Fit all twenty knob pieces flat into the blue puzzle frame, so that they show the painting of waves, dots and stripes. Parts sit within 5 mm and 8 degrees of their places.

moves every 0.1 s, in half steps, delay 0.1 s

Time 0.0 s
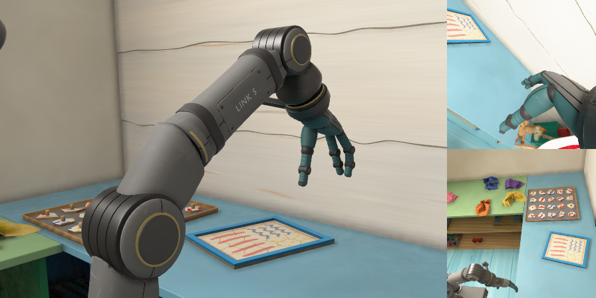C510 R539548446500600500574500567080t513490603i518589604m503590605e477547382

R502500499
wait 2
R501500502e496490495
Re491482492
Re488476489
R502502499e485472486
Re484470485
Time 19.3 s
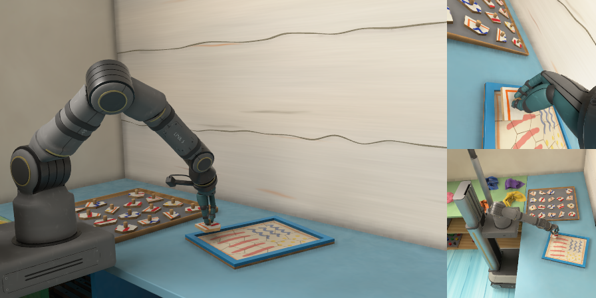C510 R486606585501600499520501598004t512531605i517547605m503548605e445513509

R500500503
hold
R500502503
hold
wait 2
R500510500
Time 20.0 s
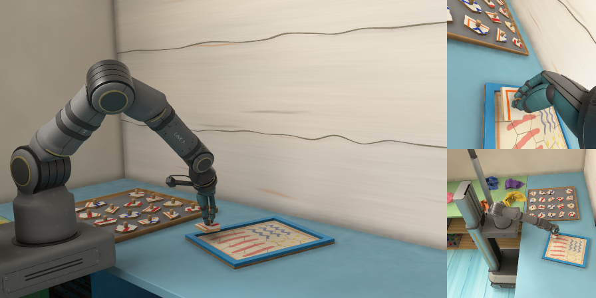C510 R486606585501600499520501598004t512531605i517547605m503548605e445513509

R500520500498500501500
R500526500
R500526500
R500522500497502500500
R500518500
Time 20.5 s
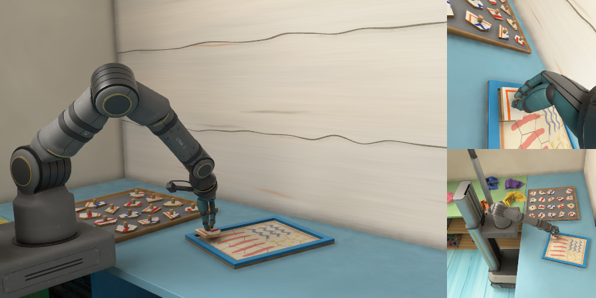C510 R486611585501600498520502598004t512531605i517547605m503548605e447515510

R498512501
R497508500500500500500
R496504501
R496504501
R497506500
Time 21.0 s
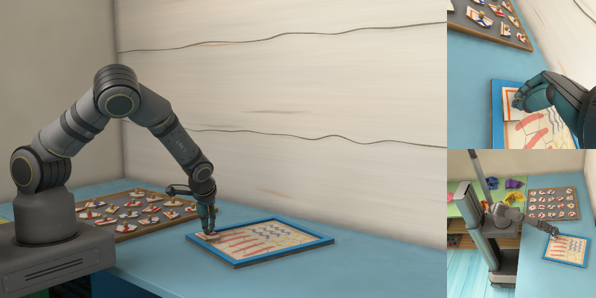C510 R486613585501600497521503598004t512531605i517547605m503548605e448516511

R498506501
R500506500
hold
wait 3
Rt498488499i499507500m500507499
Rt499489499
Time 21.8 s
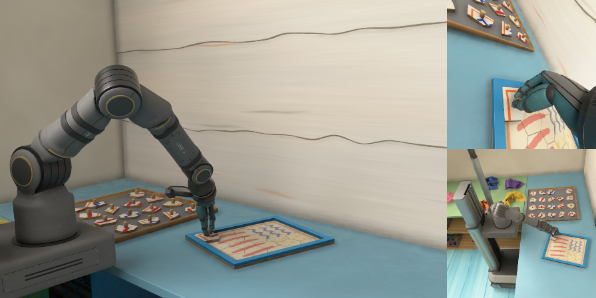C510 R485614585501600497521503598005t512531605i517547605m503548605e448516511

R500500500t500489499i498507500m501507499
Rt499490499i499507499m500509500
Rt499496500i501508500m500506501
Rt499499500i502505500
Ri502503501
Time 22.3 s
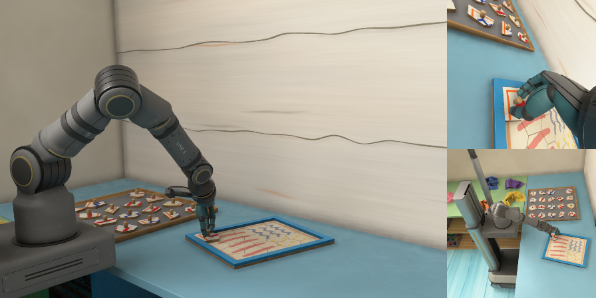C510 R485614585501600497521503598029t511517604i516557604m503559604e448516511

hold
Rt500501500
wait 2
R500484500t502501500i500499500
R498470501t503507499i500496499m500498499
R498458504t502502500i500499500m500499500
R494458508500498500500t501507499i500495499m500497499e485486492
